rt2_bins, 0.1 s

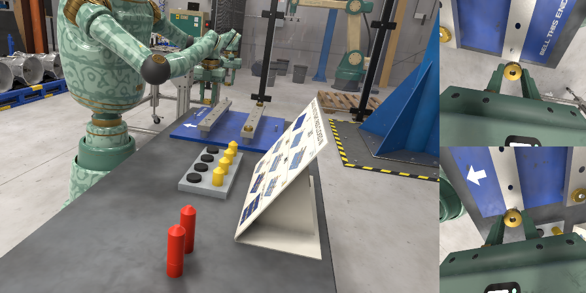R 458 -44 165, 1 0 -100, 100 -1 1, 33. L 461 365 164, 0 0 -100, -100 1 0, 33. Base. Camera 736 -1249 464, -16 92 -37, 97 21 9

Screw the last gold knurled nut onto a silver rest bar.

0 128 124 118 128 128 128 255 129 125 118 128 128 128 202 128 128 128
